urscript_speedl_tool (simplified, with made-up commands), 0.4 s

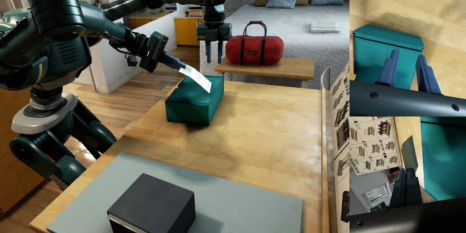R -2 279 768, 86 48 -18, -48 88 9, 0. L 116 311 904, 0 100 1, 94 0 -35, 28. Base. Camera 450, -4 51 86, 100 8 0

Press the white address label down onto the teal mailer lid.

right: speedl(in_tool([-0.080, 0.014, 0.000, 0.24, 0.25, 0.18]), a=5)
right: rq_move(255)
left: speedl(in_tool([-0.002, 0.005, -0.001, -0.01, 0.00, 0.01]), a=5)
left: rq_move(190)
set_base([0.000, 0.000, 0.000])
